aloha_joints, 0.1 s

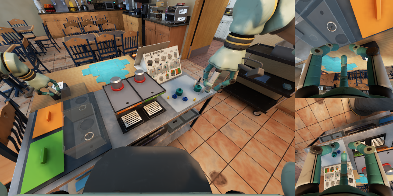R joints 109 50 -76 112 -124 144 116, 410 -250 366, 0 0 -100, 27 96 0, 27, tips 0 -22 146, 19 11 147, -19 11 147. L joints 90 67 -84 65 -118 94 92, 558 572 198, 28 -3 -96, -51 85 -17, 31, tips 0 24 147, 21 -12 146, -21 -12 146. Torso joints 360. Base. Camera 106 2 615, 69 0 -72, 0 -100 0
[1.565, 1.164, -1.471, 1.141, -2.067, 1.638, 1.610, 0.22, 0.000, 0.024, 0.147, 0.021, -0.012, 0.146, -0.021, -0.012, 0.146, 1.900, 0.872, -1.331, 1.949, -2.160, 2.506, 2.032, 0.19, 0.000, -0.022, 0.146, 0.019, 0.011, 0.147, -0.019, 0.011, 0.147, 0.360, 0.000, 0.000, 0.000]

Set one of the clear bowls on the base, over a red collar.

[1.500, 1.148, -1.447, 1.064, -2.025, 1.552, 1.584, 0.22, 0.000, 0.024, 0.147, 0.021, -0.012, 0.146, -0.021, -0.012, 0.146, 1.901, 0.873, -1.331, 1.950, -2.159, 2.506, 2.033, 0.20, 0.000, -0.022, 0.147, 0.019, 0.011, 0.147, -0.019, 0.011, 0.147, 0.360, 0.000, 0.000, 0.000]
